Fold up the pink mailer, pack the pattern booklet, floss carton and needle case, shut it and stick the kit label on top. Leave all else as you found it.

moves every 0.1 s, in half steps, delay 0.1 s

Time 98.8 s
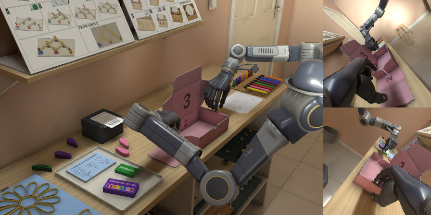C526 R561662581489599488439483423032t515524624i521573627m504570626r488569622l473572609e656613611 L512663517513593535447537424043t515494622i515416618m506456575r490460566l479461560e544653436

R461500446519500491500i500497498e438456500 L496518496498500504500t501487496i501508501m500500498r500499498l500500499
R459510445519500491500 L494520496498500504500t500500496i500500497m501500500r500499500l501500500
R468526458512502495500 L496518496496500502500t499497497i500504497m500500499r500500499l500500499
R482540473508502496500 L498518496496498502500t500488493i501511493m500500498r500500498l500500498
R493548486 L498518496t500500496i500498499m500500501r500500501l500500501
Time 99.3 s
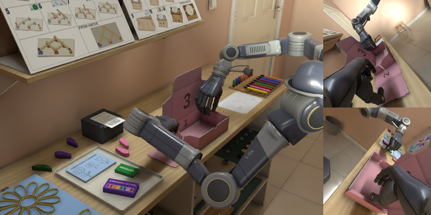C526 R552667569497600503438500422030t515524624i521569625m504569625r488569622l473572609e641606609 L511669516510594532447533422024t516480610i516427609m506456573r490460565l479461558e544654436

R498550492e486526493 L498518496498500504500t500504497i499495499m500500501r500500501l500500501
R500546496e494522496 L496518496496500504500i499492500
R500540498e494522496 L496520496t500504499
R500530498e494520496 L496518496498498502500
R500520498 L496516496498498504500
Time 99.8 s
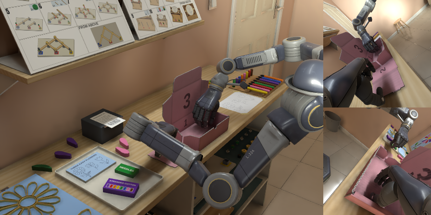C526 R551678568497600503438500422030t515524624i521569625m504569625r488569622l473572609e639612608 L509674515509595530446530421030t516484607i516422608m506456574r490460566l478461559e545654436

R502518498 L498514496
R504516500 L498512498498500502500
R504524500i500502500m500501500 L498510498
R504532502t500504499i500499500m500499500 L498508500498500502500
R504534502t501510499i500497500m500498500 L498506500
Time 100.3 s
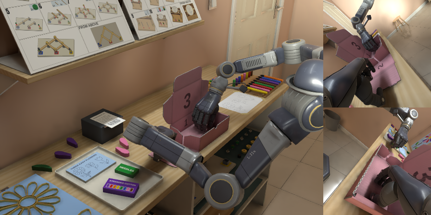C526 R551680567496600503438500422031t515523624i521569624m504570625r488569622l473572609e639613608 L508677514506596529446528420030t516484607i516422608m506456574r490460566l478461559e546654436

Rt501516497i500494499m500496499 L498504502
Rt502522495i500491499m500496499
Rt502520495i500492499
R506534502500498500500t501513497i500494499
R510530509t499485504i500506503m500504502
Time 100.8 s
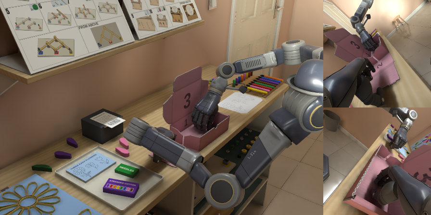C526 R550681566495600502438498422007t517541620i521562623m504564624r488569622l473572609e639615607 L508678514506596528446527420030t516484607i516422608m506456574r490460566l478461559e546654436

Ri500509503m499507502 L504496502
Rt499483504i500511504m499508502 L504496504
Rt499482504i501511504m499507502 L502498504
Rt499480504i501511504m500506502
Rt499480504i501512504
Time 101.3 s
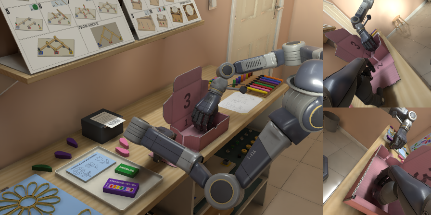C526 R550680566494600501438498422018t516534622i521564624m504570625r488569622l473572609e639615608 L508678514506596528446527420030t516484607i516422608m506456574r490460566l478461559e546654436

Rt499479503i501513503
Rt499480503i501514503 L502504502
Rt498480502i501515502m500501500 L504516504
Rt498480502i501516502m500500501 L504526504500498500500
Rt498480501i501517501m500499500 L504528504
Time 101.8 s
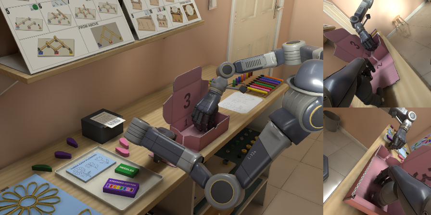C526 R550680567495600502438499422027t516527624i521565625m504573626r488569622l473572609e639614608 L509680514506596528446527420030t516484607i516422608m506456574r490460566l478461559e547656436

Rm500498500 L504524504
Rt497484501i500515501 L502514504
Rm500497500
Rt497489502i500511502
Rt498492502
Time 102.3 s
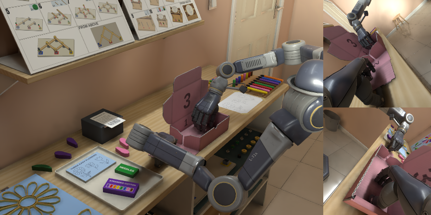C526 R550680567496600503438500422040t515517625i521573625m504570626r488569622l473572609e639614608 L509683515505596528447527420030t515484607i516422608m506456574r490460566l478461559e548657437

Rt498494501i501508501m500499499 L502504506e498498496
Rt498497500i501507501 L507504514
Rt498500500i501506501 L511498517t501501501
Rt499503500i501505501 L509492513
Rt499505500i501504501 L507482510
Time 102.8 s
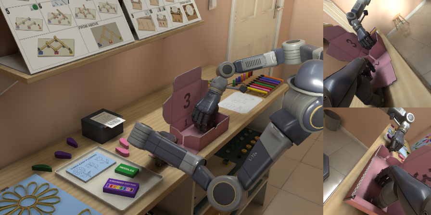C526 R550680567496600503438500422043t514514626i521573626m504569625r488569622l473572609e639613608 L510683516505596528447526419032t515486608i516422608m506456574r490460566l478461559e548656436

Rt499507499 L509472513t501498499
Rt499510499i500503501 L507476512
Rt499511499i500502501 L504500506t501496498
Rt500512499 L500518500t500496498
Rt500512499i500501501 L496522496t500496498
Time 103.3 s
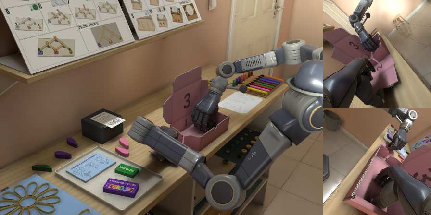C526 R550680567496600503438499422039t514518625i521573626m504569625r488569622l473572609e639614608 L510680516505596528447527420033t516487608i516422608m506456574r490460566l478461559e547656437

Rt501511499i500500501 L496518494t500496498
Rt501511499i500498501 L498514498
R506536504t501512499 L500510502
Ri500496500 L505504510
Rt502513498i500495499 L509498515t500500499
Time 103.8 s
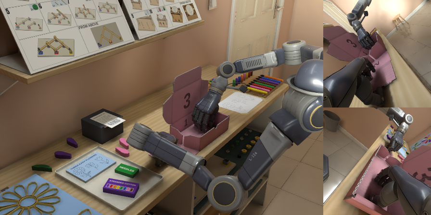C526 R551680567495600502438498422036t514521625i521574627m504569625r488569622l473572609e639614608 L510683515505596528447527420029t516483606i516422608m506456574r490460566l478461559e548657437

Ri500494499 L509492513
Rt502514497i500493499 L507482512
Rt502515497i500493499 L507472512
Rt503515497i500492499 L509470513
hold
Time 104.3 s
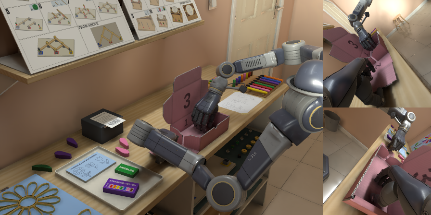C526 R550680566495600502438499421028t514527624i521571625m504569625r488569622l473572609e639614608 L510679516505596528447527420031t516485607i516422608m506456574r490460566l478461559e547656437

Rt503506499 Lt500499499
Rt501501500i500494500
Rt501497501i500495501
Rt501495502 L507494510
Rt500493502 L509480513e492492498
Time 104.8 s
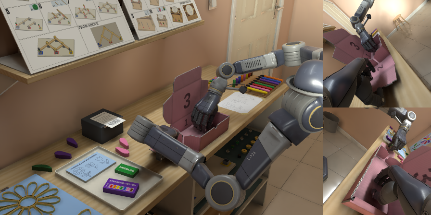C526 R550680566494600500438497422020t516534622i521569625m504569625r488569622l473572609e640615608 L511678517505596528447527420031t516485607i516422608m506456574r490460566l478461559e547655437

Rt500492502 L513470515
Rt500491502 L513466517
Rt500489502i500498500 L515464519
Rt500488502 L515460521
Rt499487502i500501501 L517458523
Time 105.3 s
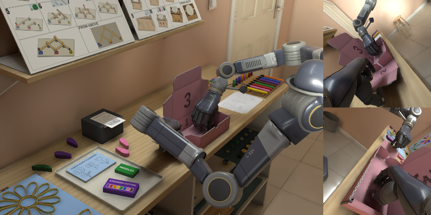C526 R550680566494600501438497422021t516532623i521565625m504569625r488569622l473572609e639615608 L513669520505596528447527420030t516484607i516422608m506456574r490460566l478461559e544653437

Rt499486502i500503501 L520458527502500498500
Rt499485502i500504501 L524458533
Rt499484502i500505501 L528460538504500498500
Rt499483503i500507502 L530464540504500496500
Rt499482503 L532468540506500496500e491492513
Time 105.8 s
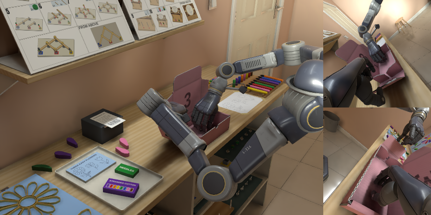C526 R550680566495600502438498422022t516530623i521564624m504569625r488569622l473572609e639614608 L519657528507595531447530420029t516483607i516422608m506456574r490460566l478461559e541651441

Rt499481503i501508502 L532472542506500496500t500501500
Rt499480503i501509502 L531478544506502496500
Rt498480503i501510502 L531484544506502494500
Rt498480502 L532488542508500494500
Rt497480502i501510502 L519490525t499501500
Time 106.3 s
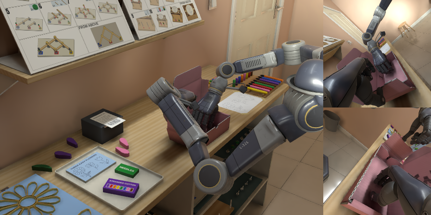C526 R550680567495600503438499422027t517526624i521567625m504569625r488569622l473572609e639614608 L528651539512593536448536423030t516484607i516422608m506456574r490460566l478461559e540651447

L487490485
Rt496483501i501510501 L459490449
L444496431e496492464
Rt495488500i500510501 L441502422502500498500t501500500e498492462
Rt496492500 L437508420506502494500e502496466
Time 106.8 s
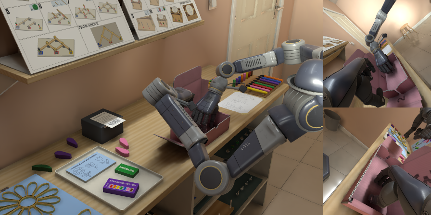C526 R550680567496600503438500422039t516516625i521570625m504569625r488569622l473572609e638613608 L521649529512592538448538423031t515485607i516422608m506456574r490460566l478461559e540649440

Rt496496500 L439516422513504489500e506500474
Rt497501501 L444526427523506477500e509506485
Rt498505501i501505502 L452532437532508472500e508506496
Rt499507500i501504501 L461532450534508472500e502502506
Rt499509500i501503501 L472524466525506479500
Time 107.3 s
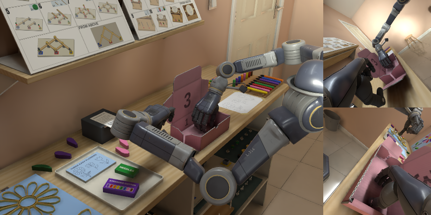C526 R550680567496600503438500422044t514512626i521572626m504569625r488569622l473572609e639613608 L505655508532575558455566440031t516485607i516422608m506456574r490460566l478461559e541650437

Rt499511499 L487512487513502491500
Rt500513499i501501501
Rt500515499
Rt500517498i501499501 L500502502
Rt500519498i500498501
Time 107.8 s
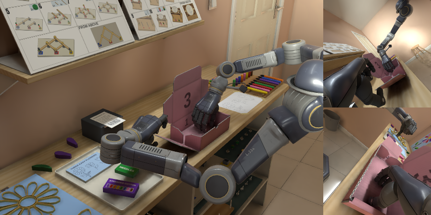C526 R551680567496600503438500422043t514514626i521574626m504569625r488569622l473572609e639614608 L504656507536570562458571444031t516485607i516422608m506456574r490460566l478461559e541650438

Rt500521497i500496500
Rt501519497i500496500 L496504500
Rt502517497i500496500 L496504500498500498500
Rt503513497i500495500
Rt503505498 L500502502
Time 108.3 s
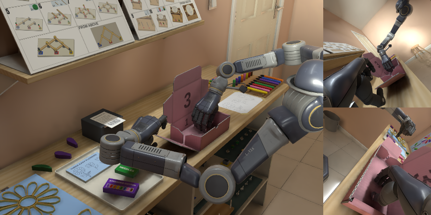C526 R550680566494600501438497422021t514534623i521570625m504569625r488569622l473572609e639615608 L503656506536570561458571443031t516485607i516422608m506456574r490460566l478461559e541650438

Rt501494501i500498501
Rt500489502
Rt499489502 Lt500500501i500499501m500500501
Rt500491502 Lt501503507i500494509m500500510r500500503l501500501
Rt500490502 Lt503512514i501484516m498489532r500501521l502504511
